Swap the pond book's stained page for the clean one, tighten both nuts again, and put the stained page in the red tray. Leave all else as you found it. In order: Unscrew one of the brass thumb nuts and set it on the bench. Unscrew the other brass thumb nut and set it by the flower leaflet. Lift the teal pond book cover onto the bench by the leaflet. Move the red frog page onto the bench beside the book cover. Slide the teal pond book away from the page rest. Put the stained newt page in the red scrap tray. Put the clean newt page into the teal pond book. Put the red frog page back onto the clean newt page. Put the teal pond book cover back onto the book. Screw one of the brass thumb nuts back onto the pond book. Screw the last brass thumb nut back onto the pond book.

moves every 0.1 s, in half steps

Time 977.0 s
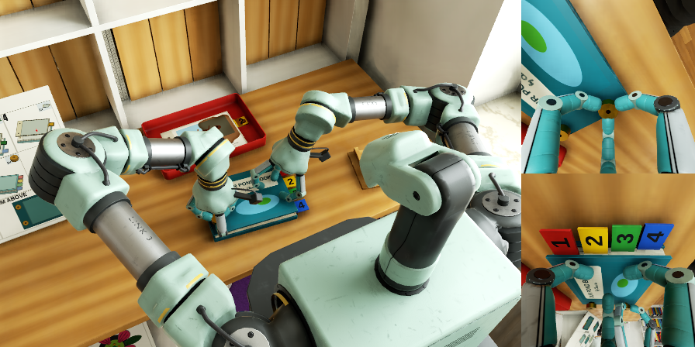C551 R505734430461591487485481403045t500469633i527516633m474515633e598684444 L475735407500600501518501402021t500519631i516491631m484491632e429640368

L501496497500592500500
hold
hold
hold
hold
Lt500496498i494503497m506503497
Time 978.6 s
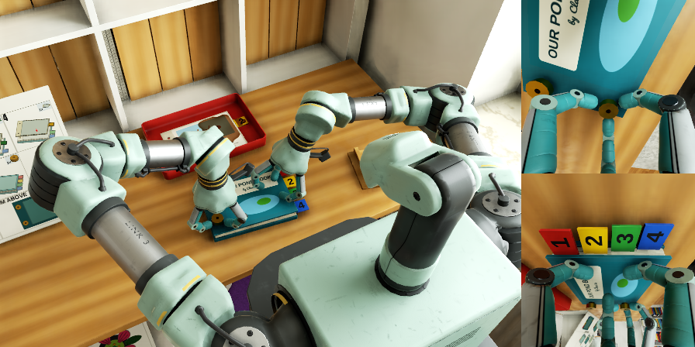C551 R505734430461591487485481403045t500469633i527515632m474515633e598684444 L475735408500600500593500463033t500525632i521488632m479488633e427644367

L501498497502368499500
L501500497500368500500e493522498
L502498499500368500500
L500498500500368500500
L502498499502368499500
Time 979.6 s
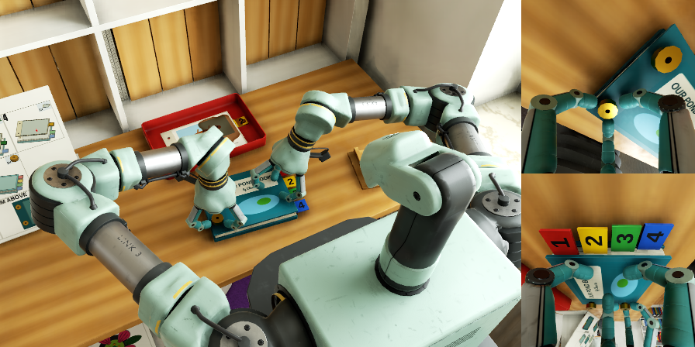C551 R505734430461591487485481403045t500469633i527515633m474515633e598684444 L475735408500600500486500599034t500525632i522487633m478488633e423656365

L499498498502368499500
L499498498502368499500e497528497
L502498499500368500500
Rt500499502 L502498499499368498500
L502498499499368498500
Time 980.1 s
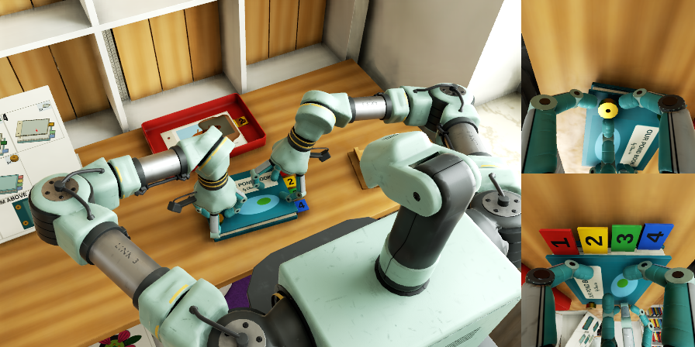C551 R505734430461591487486481403045t500469633i527516633m474515633e598684444 L475735408500600500409500542034t500525632i522487633m478488633e422662364

L499498498499368498500
L499498498500368500500
Rt500498501 L500498500500368500500
L502500499500376500500
L502498499500412500500
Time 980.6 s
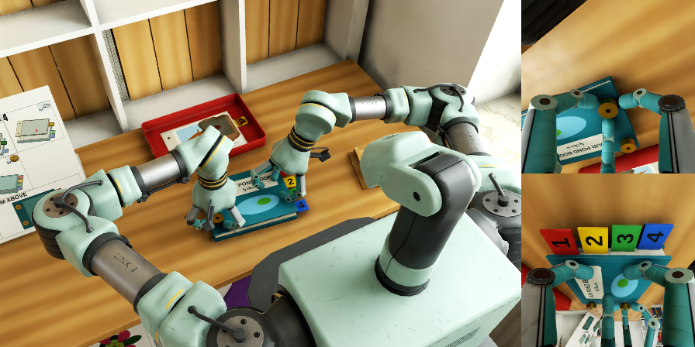C551 R505734430461591488485481403045t500470633i527516633m474515633e598684444 L475735408500600500410500456034t500525632i522487633m478488633e422670363

hold
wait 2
Rt500498501
Lt500495500i496502500m504502500
L499498498500502500500
Lt500495500i496503500m504502500
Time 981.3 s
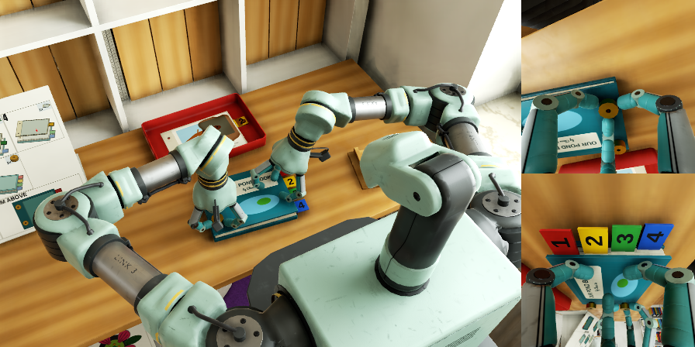C551 R505734430461591487486481403045t500469633i527516633m474515633e598684444 L475735408500600500420500440028t500522632i519489633m480489633e422672362

L499498498500504500500t500501500i499501500m501500500
L502498499500512500500t500495496i491505494m509505494
Ri506500502 L502498499500548500500t500488492i482510486m518510486
Rt500497501 L502498499500586500500t500490494i485509489m514508490
L499496498500616500500t500490494m514507490
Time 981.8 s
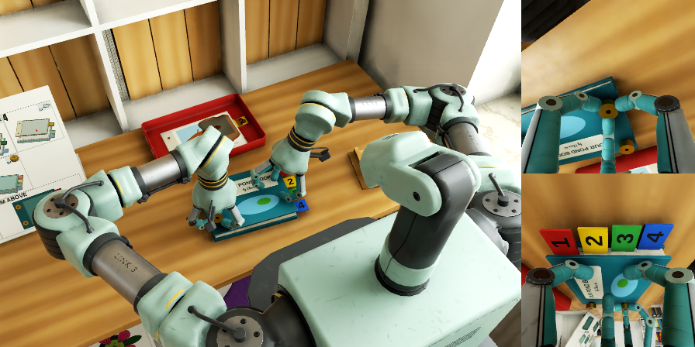C551 R505734430461591487486480403045t500469633i527515633m474515633e598684444 L475735407500600500408500460021t500519631i515490631m484491631e422670363

L500496500500626500500t500489494i485510489m516508489
L500496500500628500500t500488493i484511487m518509487
Rt500498502 L500496500501628502500t500488492i484511486m519509486
L500496500500628500500t500487492i483512486
L502496499500628500500t500488492i484511486m518509486e507458508
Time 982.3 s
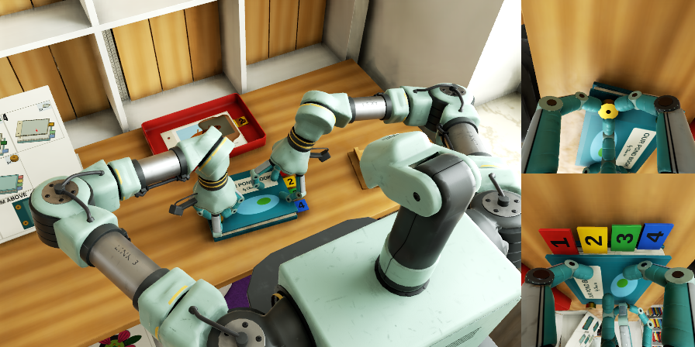C551 R505734430461591488485481403045t500469633i527515633m474515633e598684444 L475735407500600500414500552021t500519631i515490631m483491631e422663364

L500496500500628500500t500489493i485511488m517508488
L502496499500628500500t500490494i487510489m516507489
Ri505501503 L502496499500630500500t500491494i487510490m515506490
L502496499500630500500i488510490
L502496499500628500500t500492495i488509491m514506491
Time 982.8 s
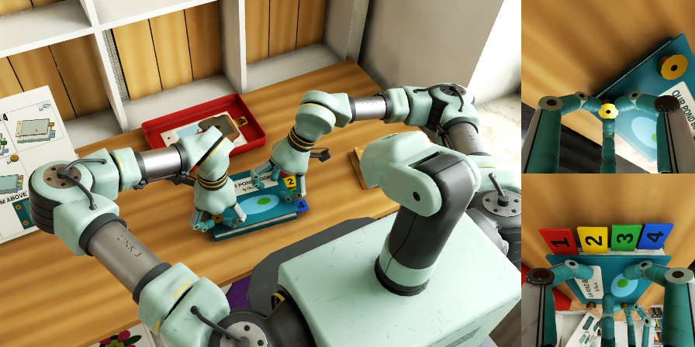C551 R505734430461591488485481403045t500469633i527515633m474515633e598684444 L475735407500600500495500600021t500519631i515490631m484491631e424655365

Rt500499501i505501502 L502496499500628500500i489509491
L502496499500628500500m514505491
L502498499500628500500
L502496499500628500500
L502496499501628502500
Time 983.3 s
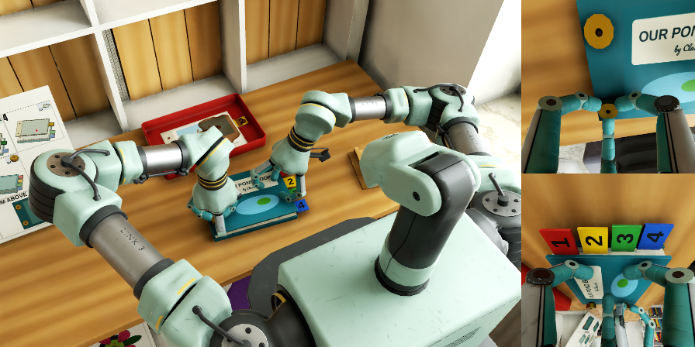C551 R505734430461591488485481403045t500469633i527515632m474515633e598684444 L475735407500600500579500562021t500519631i516490631m484491631e425649366

L502496499500628500500
L501496497500630500500
Ri505501503 L501496497500630500500
L501496497500626500500
L501496497500612500500
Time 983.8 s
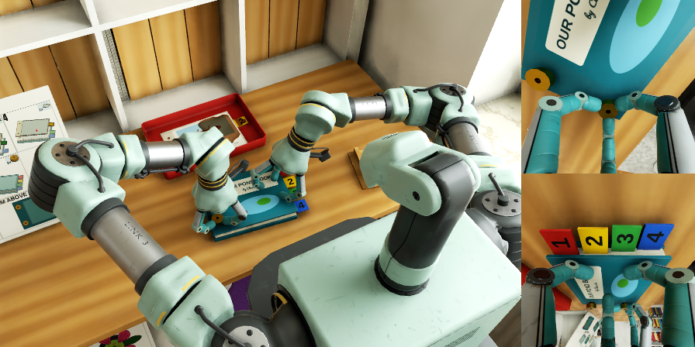C551 R505734430461591488485481403045t500470633i527516633m474515633e598684444 L475735407500600500595500470021t500519631i515490631m484492631e427645367

L502496499500598500500
L499496498500588500500i490510492m514504492
L501496497500584500500
L501496497500584500500
L501496497501580502500m514503492
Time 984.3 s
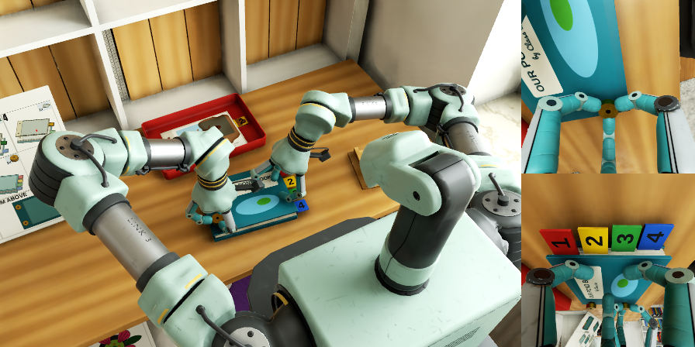C551 R505734430461591487485481403045t500470633i527516633m474515633e598684444 L475735407500600500555500416021t500519631i515489631m483492631e429642367

Rt500498502 L501496497501556502500i491511492
L501498497500530500500
hold
Lt500493496i493513492m515500492
hold
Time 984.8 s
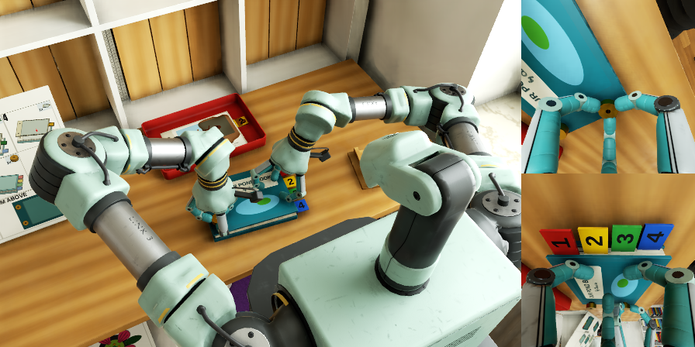C551 R505734430461591488485481403045t500470633i527516633m474515633e598684444 L475735407500600500533500405021t500519631i515488632m483493631e429641368

Rt500497501 L500498500500504500500
Ri505500502 L500498500500520500500
L501498497500540500500
L501498497501554502500e508488505
L501498497501556502500i494514492m515500492
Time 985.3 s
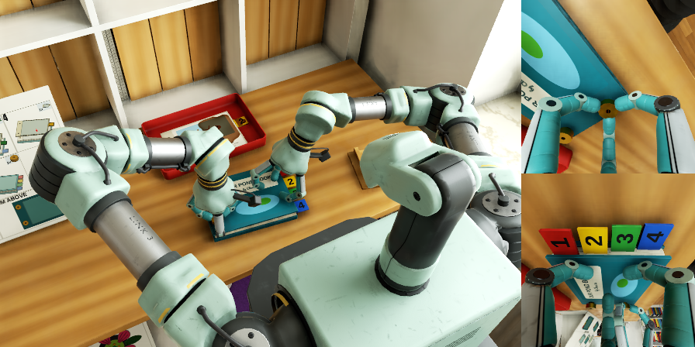C551 R505734430461591487486481403045t500469633i527515633m474515633e598684444 L475735407500600500516500401021t500519631i515488632m483492631e430640368

L501498497500540500500
L501498497500522500500
hold
Li494516491m515499492
Rt500498502
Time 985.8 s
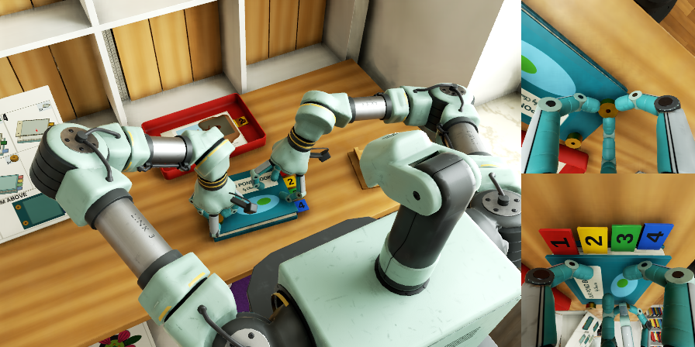C551 R505734430461591487485481403045t500469633i527515633m474515633e598684444 L475735408500600501499501400022t500519631i515488632m484492631e430639368

R503506497t500495504i510504506m495503504 Lt500494496i493511493m509502494
R503498497t500489513i520509516m488507514 L501498497500504500500t500498499i498504498m504500498
R503488497t500473516i528514515m484510513 Lt500501500i501499500m498502500
R502478495t500472513i530515513 L501498497500506500500t500502500i502499500m497501500
R504476494t500476506i529516507 L501496497t500503500i504498500m497500500
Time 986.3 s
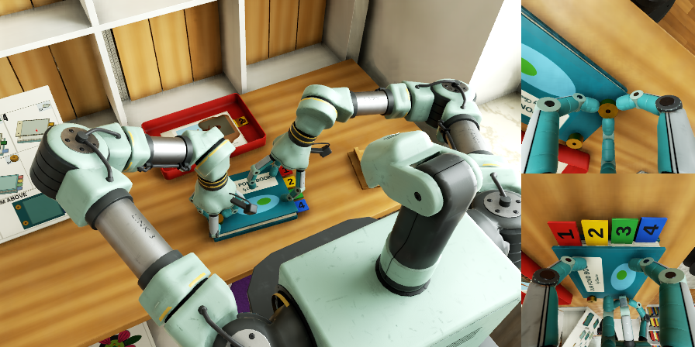C551 R506729430461591488486481403080t500452648i540523648m458525646e598681444 L475735407500600501496501400026t500521631i516486632m482490632e430639368

R508468499503502497500t500484501i524512502 L500488500500500500500t500504500i504498500m496499500
R516456502509502496500t500480497i506502499m499500500 L500474500500496500500t500511502i512495502m489494502
R522444507517504495500t500496497i500500497 L499458498t500513507i518492512m483489512
R528440506521504494500t500509498i496499498 L500444494503496501500t500521514i522491514m482488513
R531444507523504493500t500516499i494497498 L495436491507498502500t500518512i518492511m484490511
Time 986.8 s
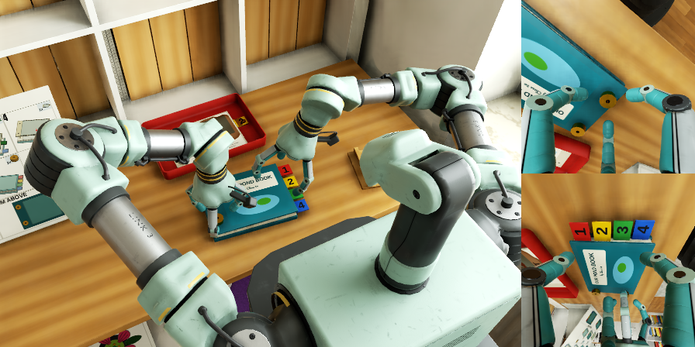C551 R509721431464593496483489402098t500438647i552529647m457525647e599674446 L475730407500600501497501400061t500537639i533479642m466481641e430635366

R530448510525504492500t500508500i492496499 L487430490512498504500i510496505m490494505
R530450512527506492500t500502500i496498500 L480428486515500505500
R531452514527506492500t500501500i496498500 L476428483519500505500
R532450511527506492500 L474430482522500507500t500502500
R532452511525504492500t500505500i491495500m508495500 L476432482522500507500
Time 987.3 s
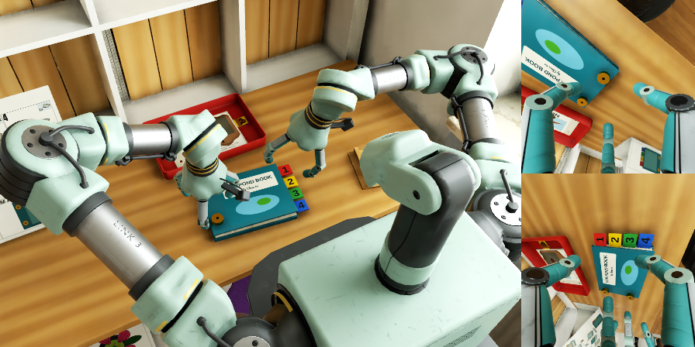C551 R516711435469594515479509403087t500448646i545526647m457525646e601662446 L471714405497599513498513401084t500549646i543475647m456475646e426624355

R529456508522504491500t500522496i472484493m527484493 L477438485519500505500
R524464508519504493500t500501500i501500500m499501500 L480444486517500504500
R517472506515502494500m491505501 L486458491514500503500
R512478504511502496500 L490468491510500503500
R507486502 L496482495505500502500
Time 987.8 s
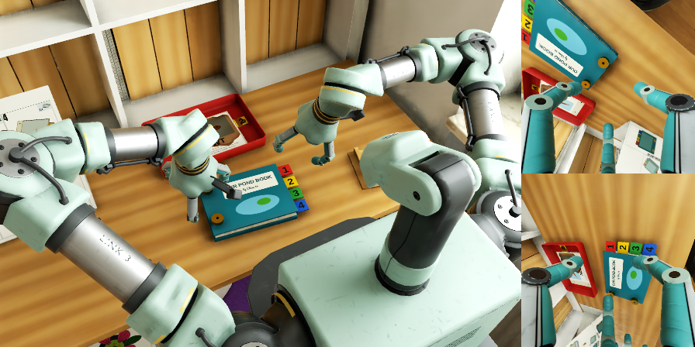C551 R521703437474592529478523405080t500451646i542523647m459524647e601653445 L467704403494597525497525403084t500550647i543475647m456475646e423618345

R504492500i502502500 L499490496
hold
hold
hold
hold
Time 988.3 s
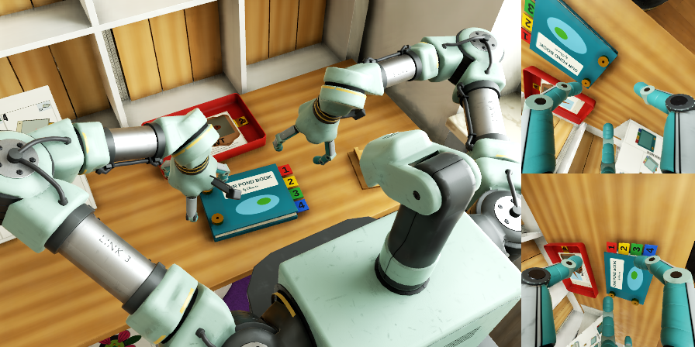C551 R521703437475592530478524406084t500450647i543525647m456525647e601652445 L466703403493596526497526403084t500550647i543475647m456475646e423618344

hold
hold
hold
hold
hold
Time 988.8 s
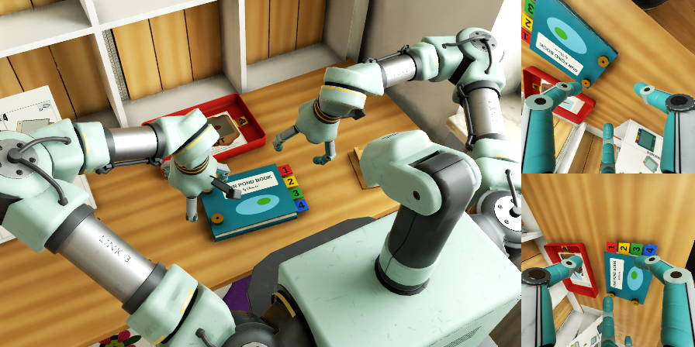C551 R521703437475592530478524406084t500450647i543525647m456525647e601652445 L466703403493596526497526403084t500550647i543475647m456475646e423618344

done
